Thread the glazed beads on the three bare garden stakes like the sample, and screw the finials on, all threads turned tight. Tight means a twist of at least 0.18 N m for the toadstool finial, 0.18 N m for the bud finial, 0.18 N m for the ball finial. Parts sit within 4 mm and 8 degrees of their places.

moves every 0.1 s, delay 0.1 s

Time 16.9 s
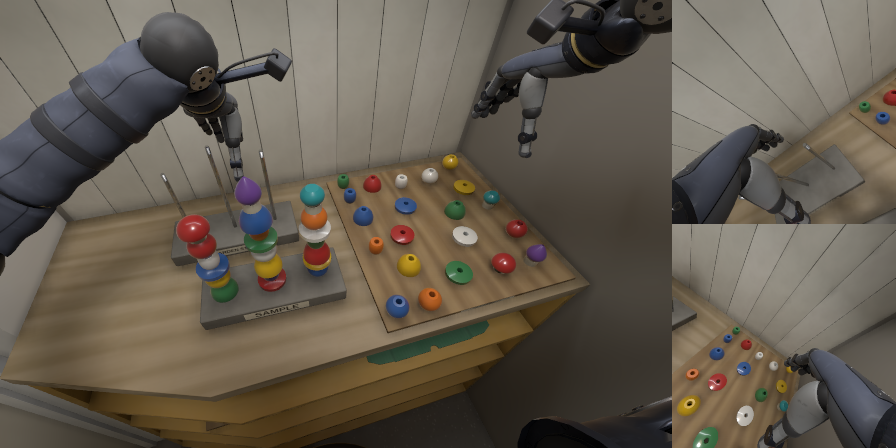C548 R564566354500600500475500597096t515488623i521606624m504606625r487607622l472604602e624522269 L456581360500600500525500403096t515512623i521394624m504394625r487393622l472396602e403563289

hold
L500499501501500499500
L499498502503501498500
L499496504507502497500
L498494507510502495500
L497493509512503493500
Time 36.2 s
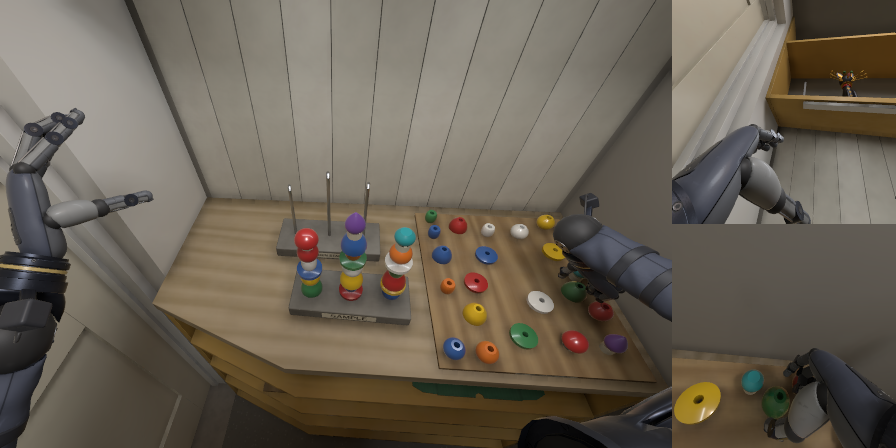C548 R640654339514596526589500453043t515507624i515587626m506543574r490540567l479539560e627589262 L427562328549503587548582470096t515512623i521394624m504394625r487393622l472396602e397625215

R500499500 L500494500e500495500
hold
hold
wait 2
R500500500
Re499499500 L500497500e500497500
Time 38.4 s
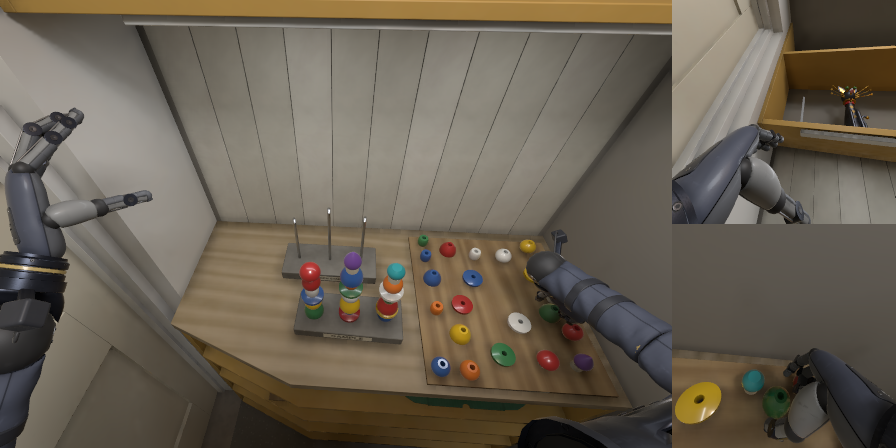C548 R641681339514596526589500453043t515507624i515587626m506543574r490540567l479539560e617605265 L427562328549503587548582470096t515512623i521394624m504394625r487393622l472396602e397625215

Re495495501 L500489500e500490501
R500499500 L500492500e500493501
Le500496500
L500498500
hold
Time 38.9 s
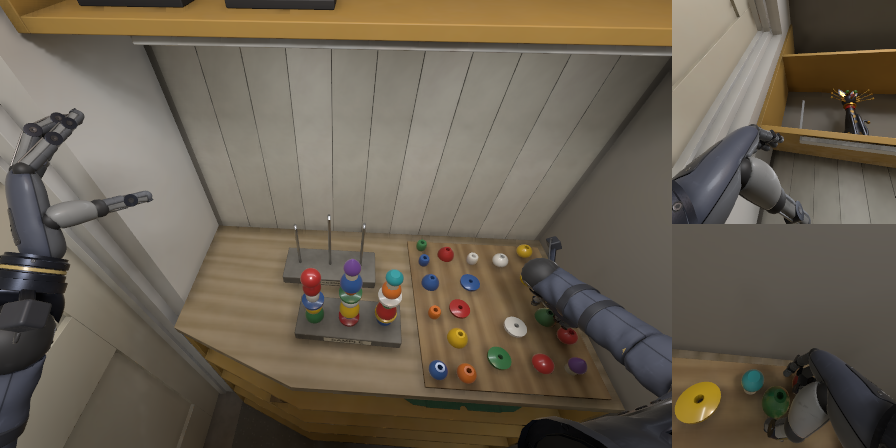C548 R640686339514596526589500453043t515507624i515587626m506543574r490540567l479539560e615607265 L427562328549503587548582470096t515512623i521394624m504394625r487393622l472396602e397625215

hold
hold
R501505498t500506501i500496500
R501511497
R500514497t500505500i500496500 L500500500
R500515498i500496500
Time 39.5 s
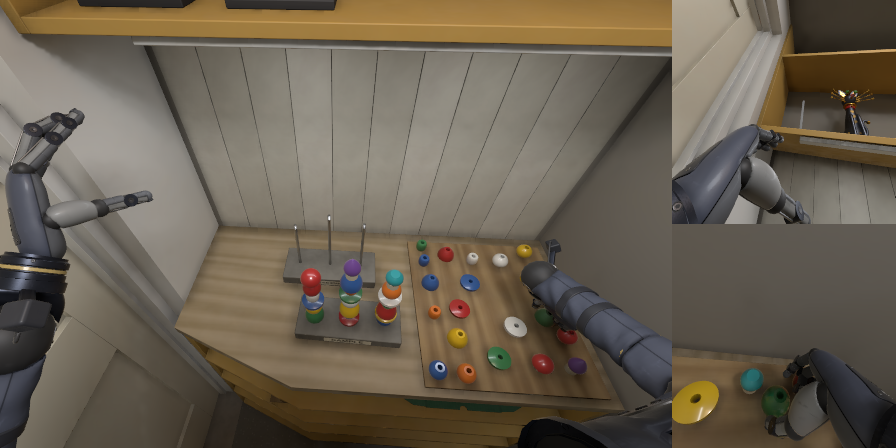C548 R641689338514596526589500453038t515511625i515584626m506543574r490540567l479539560e614609265 L427562328549503587548582470096t515512623i521394624m504394625r487393622l472396602e397625215

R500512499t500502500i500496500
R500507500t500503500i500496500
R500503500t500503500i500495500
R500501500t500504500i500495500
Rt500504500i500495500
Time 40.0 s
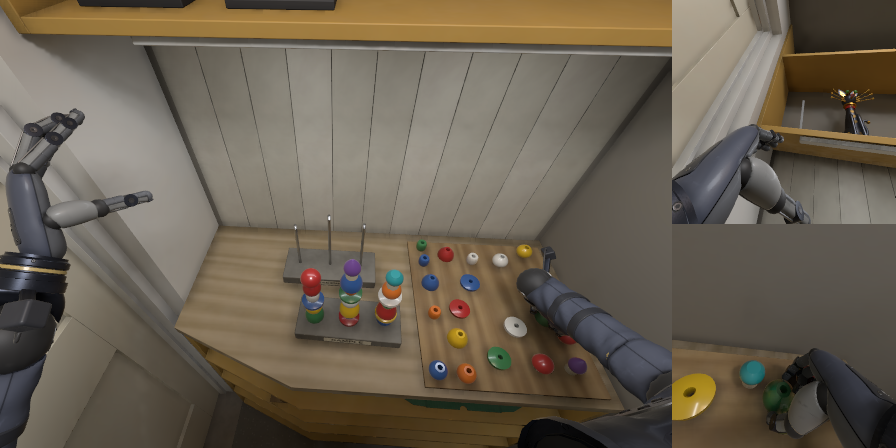C548 R641694338514596526589500454031t515515625i515578626m506543574r490540567l479539560e611611266 L427562328549503587548582470096t515512623i521394624m504394625r487393622l472396602e397625215

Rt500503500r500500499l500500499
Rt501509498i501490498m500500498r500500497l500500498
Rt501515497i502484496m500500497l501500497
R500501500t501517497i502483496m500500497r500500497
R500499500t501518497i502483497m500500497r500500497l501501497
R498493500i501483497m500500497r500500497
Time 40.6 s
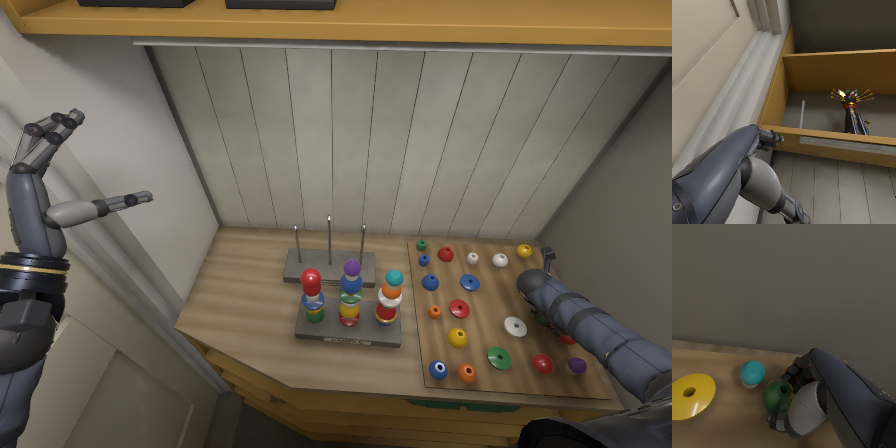C548 R641694338514596526589500453027t515517624i516575625m506544572r490540564l479539557e611611266 L427562328549503587548582470096t515512623i521394624m504394625r487393622l472396602e397625215

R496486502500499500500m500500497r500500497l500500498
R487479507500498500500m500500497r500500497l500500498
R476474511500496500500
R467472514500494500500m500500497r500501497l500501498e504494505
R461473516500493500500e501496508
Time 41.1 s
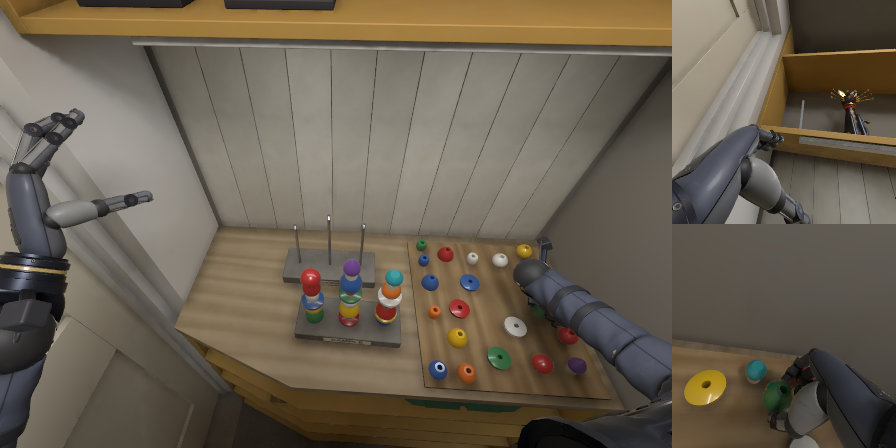C548 R634686341513596526590500457027t515517624i515575625m506544567r490540559l479540554e613609265 L427562328549503587548582470096t515512623i521394624m504394625r487393622l472396602e397625215

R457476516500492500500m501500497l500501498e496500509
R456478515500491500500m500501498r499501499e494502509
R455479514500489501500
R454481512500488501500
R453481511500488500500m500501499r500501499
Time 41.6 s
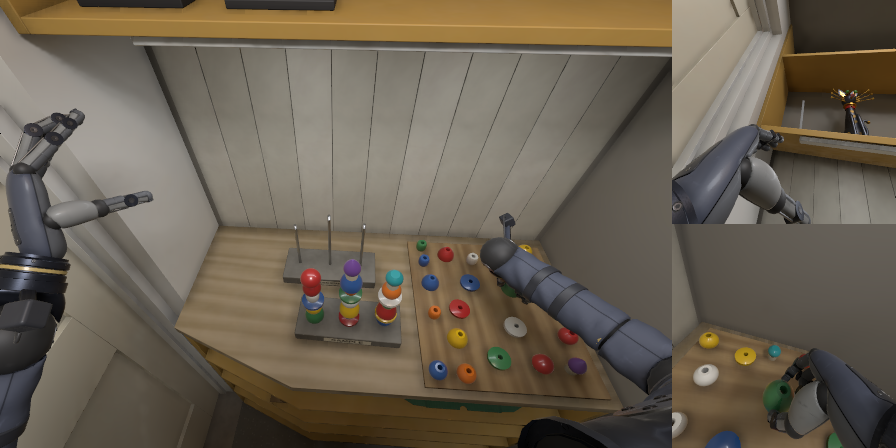C548 R611673349508596528596500472027t515517624i515575625m506544563r490542557l478541551e612609270 L427562328549503587548582470096t515512623i521394624m504394625r487393622l472396602e397625215

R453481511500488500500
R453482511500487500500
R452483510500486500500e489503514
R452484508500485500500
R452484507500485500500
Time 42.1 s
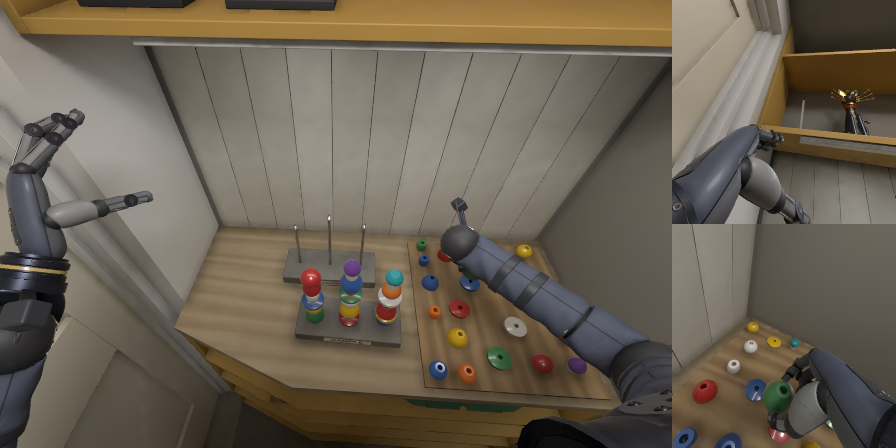C548 R584662355501596529600500497028t515517624i515575625m506545563r490542556l478541551e605612277 L427562328549503587548582470096t515512623i521394624m504394625r487393622l472396602e397625215

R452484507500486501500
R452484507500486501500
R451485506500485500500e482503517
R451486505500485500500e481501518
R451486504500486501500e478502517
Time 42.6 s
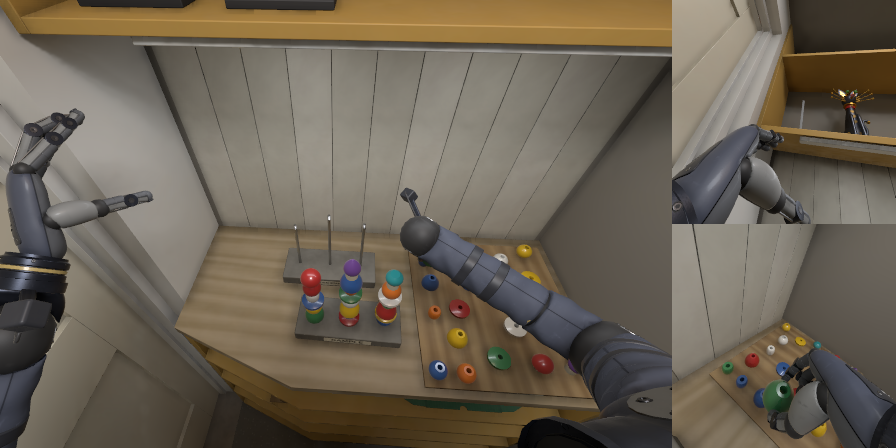C548 R557654359493596528597500525028t515517624i515575625m506545563r490542556l478541551e595615286 L427562328549503587548582470096t515512623i521394624m504394625r487393622l472396602e397625215

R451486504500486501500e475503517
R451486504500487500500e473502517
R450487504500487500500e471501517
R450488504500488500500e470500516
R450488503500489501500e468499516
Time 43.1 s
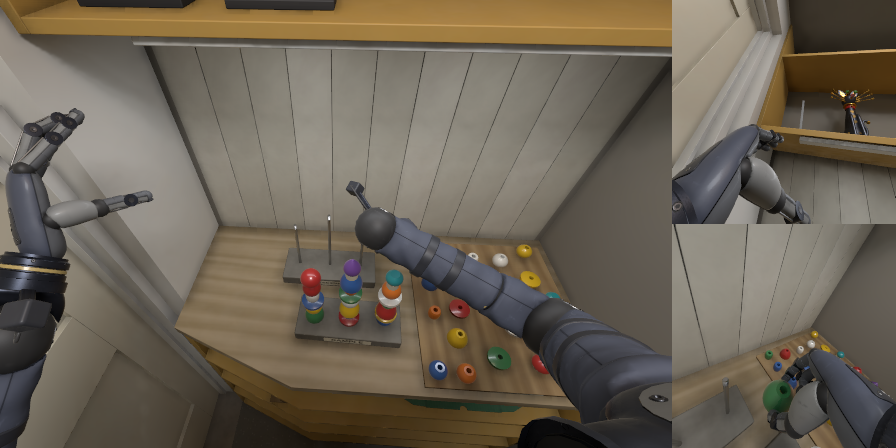C548 R529646361486596525587500549028t515517624i515575625m506545563r490542556l478541551e581616295 L427562328549503587548582470096t515512623i521394624m504394625r487393622l472396602e397625215

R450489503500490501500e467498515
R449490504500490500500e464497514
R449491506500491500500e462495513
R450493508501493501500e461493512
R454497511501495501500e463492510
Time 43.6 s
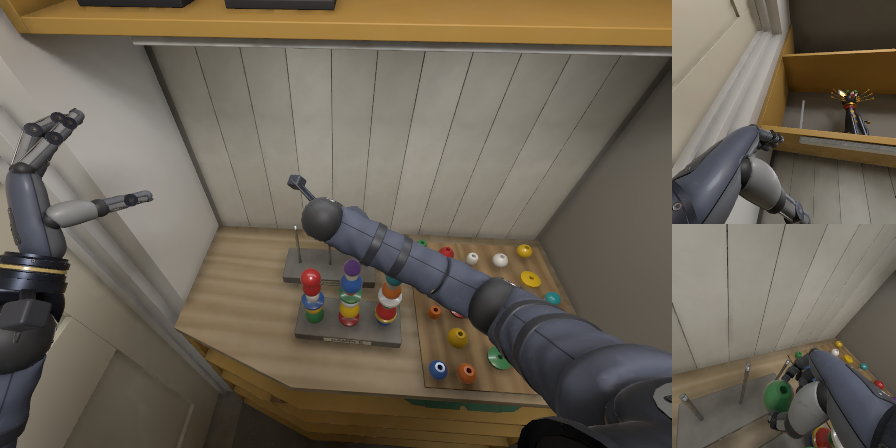C548 R501640364481596522576500565028t515517624i515575625m506545563r490542556l478541551e561614304 L427562328549503587548582470096t515512623i521394624m504394625r487393622l472396602e397625215

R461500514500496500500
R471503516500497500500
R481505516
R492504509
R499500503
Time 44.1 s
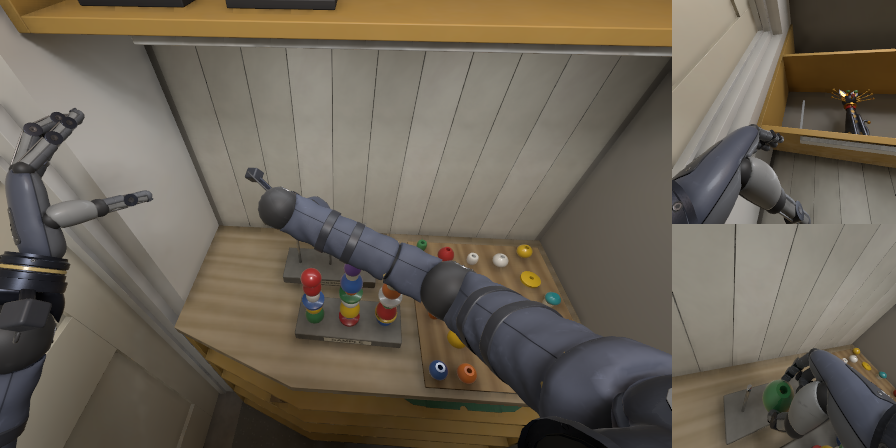C548 R481641372480596521571500570028t515517624i515575625m506545563r490542556l478541551e544609308 L427562328549503587548582470096t515512623i521394624m504394625r487393622l472396602e397625215

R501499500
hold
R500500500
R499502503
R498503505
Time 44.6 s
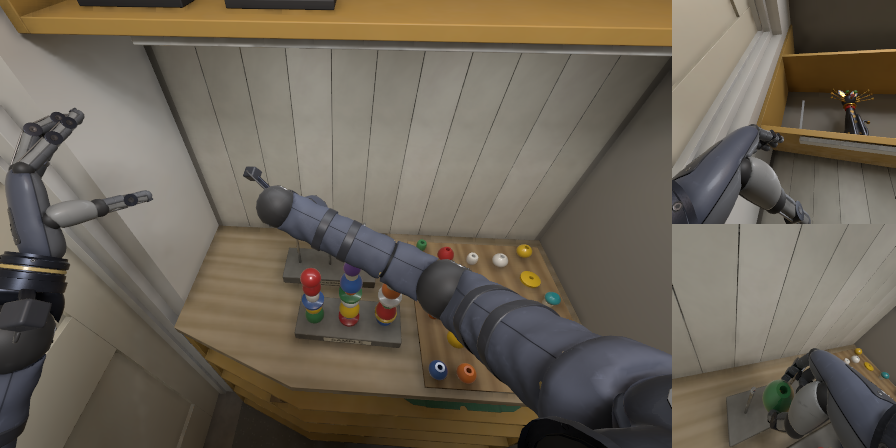C548 R481642373480596521572500570028t515517624i515575625m506545563r490542556l478541551e543609308 L427562328549503587548582470096t515512623i521394624m504394625r487393622l472396602e397625215

hold
R500500501
hold
hold
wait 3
R497500503
